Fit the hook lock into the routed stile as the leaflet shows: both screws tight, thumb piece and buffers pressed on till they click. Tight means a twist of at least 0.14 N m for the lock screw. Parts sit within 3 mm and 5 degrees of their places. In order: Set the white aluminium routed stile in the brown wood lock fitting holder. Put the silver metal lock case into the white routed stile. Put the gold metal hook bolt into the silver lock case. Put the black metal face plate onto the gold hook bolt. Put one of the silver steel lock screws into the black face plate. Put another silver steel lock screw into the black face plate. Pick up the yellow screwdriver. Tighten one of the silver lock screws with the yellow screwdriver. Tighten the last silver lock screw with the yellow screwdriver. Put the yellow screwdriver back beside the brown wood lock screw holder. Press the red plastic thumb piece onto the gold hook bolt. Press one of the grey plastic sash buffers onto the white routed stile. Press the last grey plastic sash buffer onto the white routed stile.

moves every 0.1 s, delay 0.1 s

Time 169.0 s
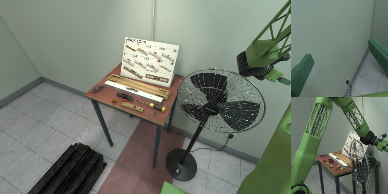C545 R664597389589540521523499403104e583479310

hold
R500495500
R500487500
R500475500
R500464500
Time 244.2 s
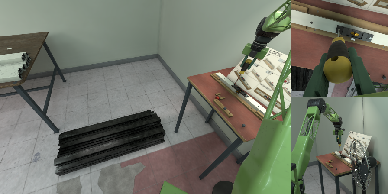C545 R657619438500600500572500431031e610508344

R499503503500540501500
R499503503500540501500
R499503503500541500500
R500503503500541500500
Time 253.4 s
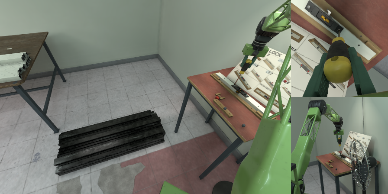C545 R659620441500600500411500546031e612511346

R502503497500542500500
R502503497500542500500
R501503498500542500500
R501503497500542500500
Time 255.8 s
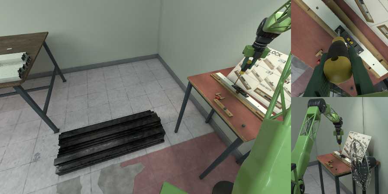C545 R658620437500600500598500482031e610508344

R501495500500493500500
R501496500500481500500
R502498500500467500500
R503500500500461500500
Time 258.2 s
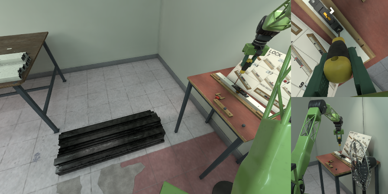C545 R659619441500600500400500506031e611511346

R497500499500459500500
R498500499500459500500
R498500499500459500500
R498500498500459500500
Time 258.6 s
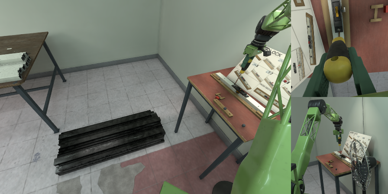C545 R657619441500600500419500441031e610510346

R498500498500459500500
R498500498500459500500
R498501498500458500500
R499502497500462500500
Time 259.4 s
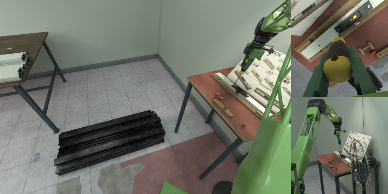C545 R656620440500600500483500401031e610509345

R501503503500541500500
R502503502500541500500
R502503502500542500500
R503503502500542500500
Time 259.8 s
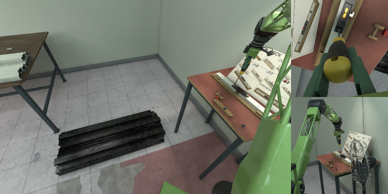C545 R657620441500600500430500428031e610510346

R503503501500542500500
R503503501500542500500
R503503501500542500500
R503503500500542500500
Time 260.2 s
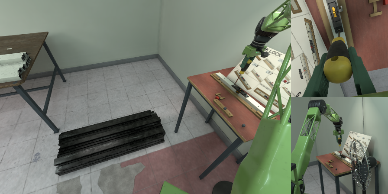C545 R658620441500600500402500483031e611511346

R503503499500542500500
R503503499500542500500
R503503499500542500500
R503503498500542500500
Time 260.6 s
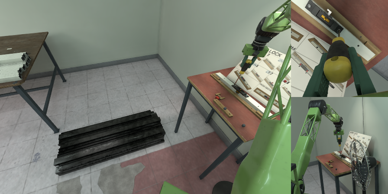C545 R659620441500600500410500543031e612511346

R502503498500542500500
R502503498500542500500
R502503497500542500500
R501503497500542500500
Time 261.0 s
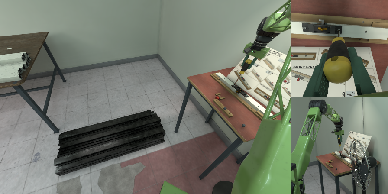C545 R660620440500600500452500588031e612511346

R501503497500542500500
R500503497500541500500
R500503497500541500500
R499503498499542500500
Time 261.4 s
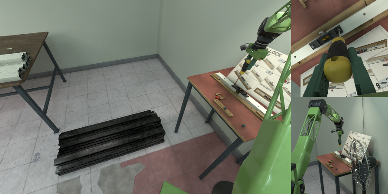C545 R660620439500600501511499599031e612510345

R499503498499542500500
R498503498500542500500
R498503498500542500500
R498503498500542500500
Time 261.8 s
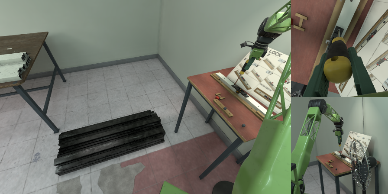C545 R660620438500600500561500579031e612509344

R498503499500542500500
R498503499500542500500
R497503500499541500500
R497503500500541500500
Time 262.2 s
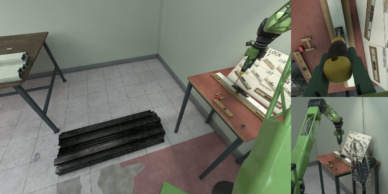C545 R659620437500600500598500521031e611509344

R498503500500537500500
R499503500500522501500
hold
hold
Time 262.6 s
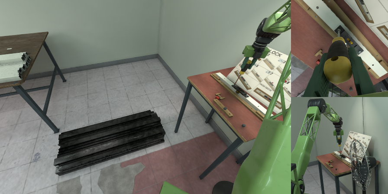C545 R658620437500600500598500480031e610508344

R500502500
R500501500500496500500
R501500500500493500500
R501497500500493500500
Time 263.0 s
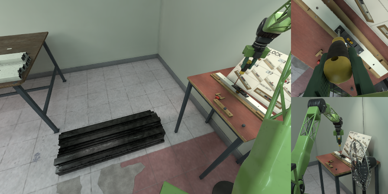C545 R658620437500600500599500484031e610508344

R501495500500492500500
R501495500500481500500
R502498500500468500500
R503500500500461500500
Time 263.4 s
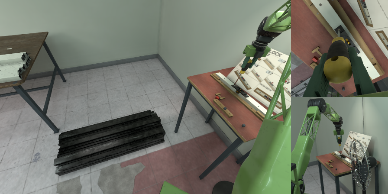C545 R658619437500600500600500507031e610508343

R503500501500460500500
R503500501500461500500
R502500501500460500500
R502500501500459500500
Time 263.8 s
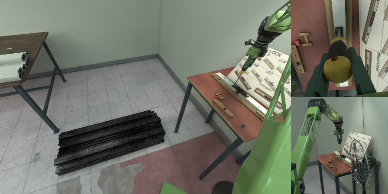C545 R660619438500600500579500562031e611509343

R502500502500459500500
R501500503500459500500
R501500503500459500500
R501500503500459500500
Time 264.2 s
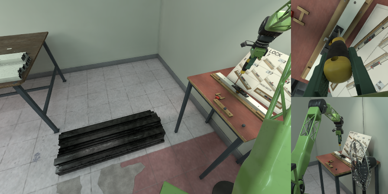C545 R660619439500600500528500596031e612509344

R500500503500459500500
R499500503500459500500
R499500503500459500500
R500500502500459500500
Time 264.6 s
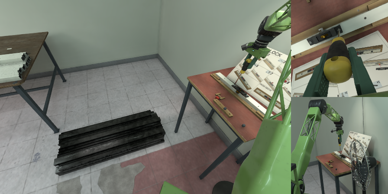C545 R660619440500600500467500594031e612510345

R499500502500459500500
R498500502500459500500
R498500502500459500500
R498499501500459500500
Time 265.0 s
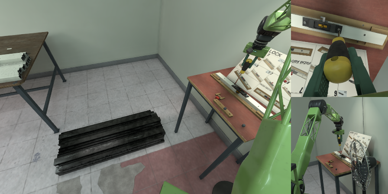C545 R660619441500600500418500558031e611511346

R497500501500458500500
R497500501500458500500
R497500500500459500500
R497500500500459500500
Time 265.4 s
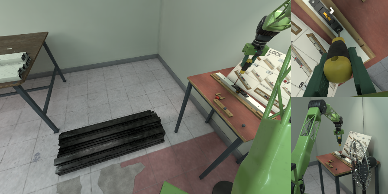C545 R658619441500600500400500498031e611511346

R497499499500459500500
R498499499500459500500
R498500499500459500500
R498500498500459500500
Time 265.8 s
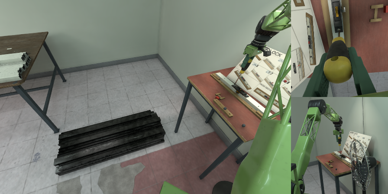C545 R657619441500600500415500447031e610510346

R498500498500459500500
R498500498500459500500
R498502498500459500500
R499502497500462500500
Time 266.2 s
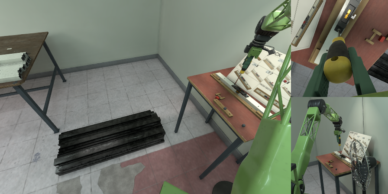C545 R657619440500600500469500405031e610509345

R500503498500482500500
R500505501500506500500
R500504502500525500500
R501503502500536500500
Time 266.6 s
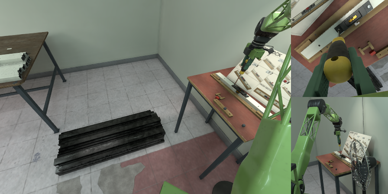C545 R656620440500600500483500401031e610510345

R501503502500541500500
R502503503500542500500
R502503502500542500500
R503503502500542500500
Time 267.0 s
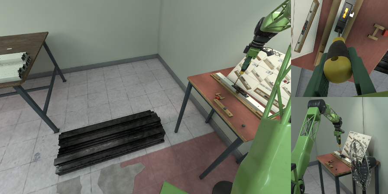C545 R657620441500600500436500423031e610510346

R503503501500542500500
R503503501500542500500
R503503500500542500500
R503503500500542500500
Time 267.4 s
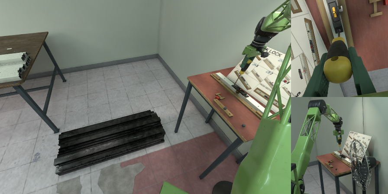C545 R658620441500600500402500482031e611511346

R503503500500542500500
R503503499500542500500
R503503499500542500500
R503503498500542500500
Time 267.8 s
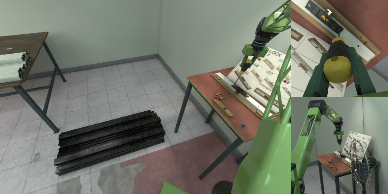C545 R659620441500600500410500543031e612511346

R503503498500542500500
R502503498500542500500
R502503498500542500500
R501503497500542500500
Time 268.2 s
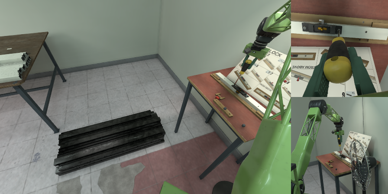C545 R660620440500600500451500587031e612511346

R501503497500542500500
R500503497500542500500
R500503498499542500500
R499503497499542500500
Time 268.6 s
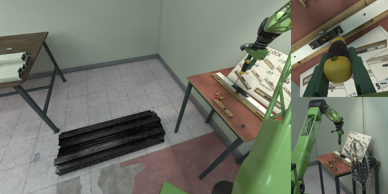C545 R660620439500600501511499599031e612510345

R499503498500542500500
R498503497500542500500
R498503498499542500500
R498503498499542500500
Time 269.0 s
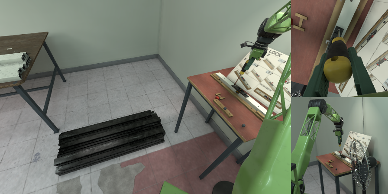C545 R660620438500600500561500579031e612509344

R498503499500542500500
R497503499500542500500
R497503500500542500500
R498503500500541501500
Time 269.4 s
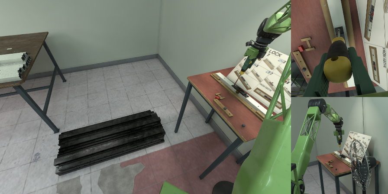C545 R659620437500600500596500529031e611509344

R498503500500537501500
R499503500500522500500
hold
R500502500
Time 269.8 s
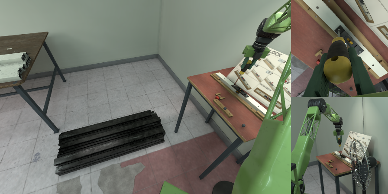C545 R658620437500600500598500480031e610508344

hold
hold
R501501500500496500500
R501499500500492501500
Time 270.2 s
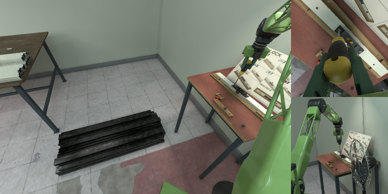C545 R658620437500600500598500482031e610508344

R501497500500493500500
R500495500500492500500
R501495500500480500500
R503498500500467500500
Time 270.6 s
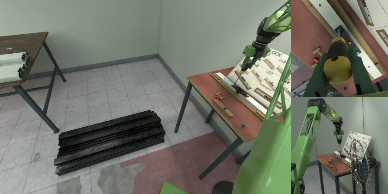C545 R658619437500600500600500501031e610508343

R503500500500461500500
R503500501500460500500
R503500501500460500500
R502500501500460500500
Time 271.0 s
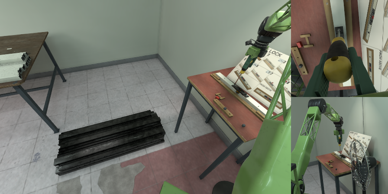C545 R660619438500600500582500557031e611509344

R501500502500460500500
R502500502500459500500
R502501502500459500500
R501500503500459500500
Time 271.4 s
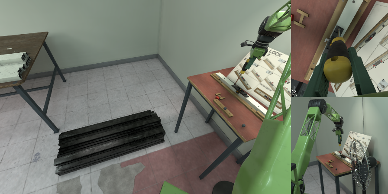C545 R660619438500600500534500594031e612509344

R500500503500459500500
R500500503500459500500
R500500503500459500500
R499500503500459500500
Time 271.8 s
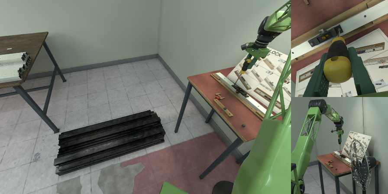C545 R660619440500600500473500596031e612510345

R499500502500459500500
R499499502500459500500
R498500502500459500500
R498500502500459500500
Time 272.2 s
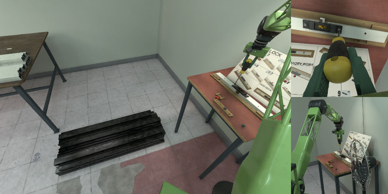C545 R660619441500600500427500568031e612511345

R498500502500459500500
R497500501500458500500
R497500500500458500500
R497499500500459500500
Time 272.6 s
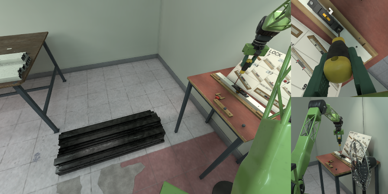C545 R659619441500600500401500512031e611511346

R497499500500459500500
R497500499500459500500
R498500499500459500500
R498500499500459500500
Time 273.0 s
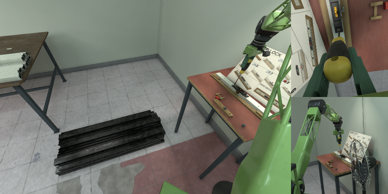C545 R657619441500600500416500446031e610510346

R498499498500459500500
R498499498500459500500
R498501498500459500500
R498502498500459500500
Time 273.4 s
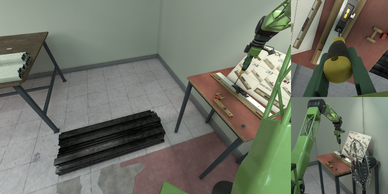C545 R657619440500600500463500407031e610509345

R499502497500464500500
R500504499500485500500
R500505501500508500500
R500503502500526500500
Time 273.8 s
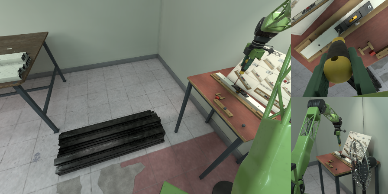C545 R656620440500600500490500401031e610509345

R501502502500537500500
R502503502500541500500
R502503502500542500500
R502503502500542500500
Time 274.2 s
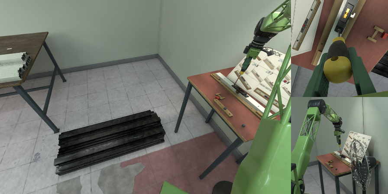C545 R657620441500600500435500424031e610510346

R503503502500542500500
R503503501500542500500
R503503501500542500500
R503503501500542500500
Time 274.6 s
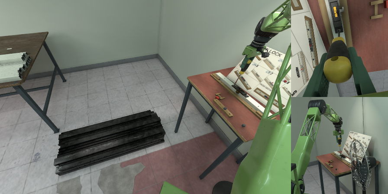C545 R658620441500600500403500476031e611511346

R503503500500542500500
R503502499500542500500
R503503499500542500500
R503503499500542501500
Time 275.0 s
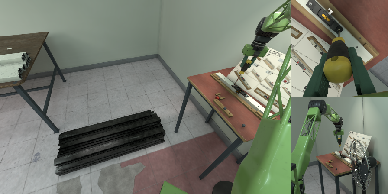C545 R659620441500600500407500537031e611511346

R503503498500542500500
R502503498500542500500
R502503498500542500500
R502503497500542500500
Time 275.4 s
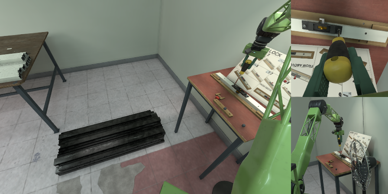C545 R660620440500600500440500580031e612511346

R501503497500542500500
R501503497500542500500
R500503497500542500500
R500503497500542500500
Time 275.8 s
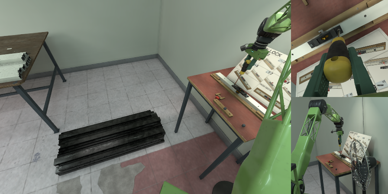C545 R660620439500600501506499600031e612510345

R499502498499542500500
R499502498499542500500
R498503498500542500500
R498503497500542500500
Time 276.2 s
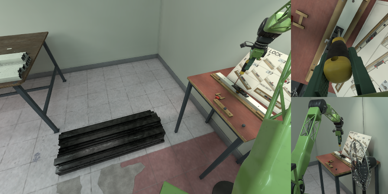C545 R660620438500600500563500578031e612509344

R498503498500542500500
R498503499500542500500
R497503499500542500500
R497503500500541500500
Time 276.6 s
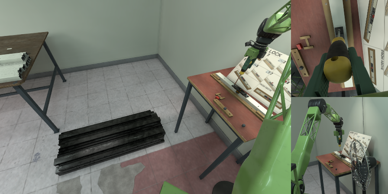C545 R659620437500600500596500527031e611509344

R497503500500540500500
R498502501500536501500
R499502500500521501500
hold
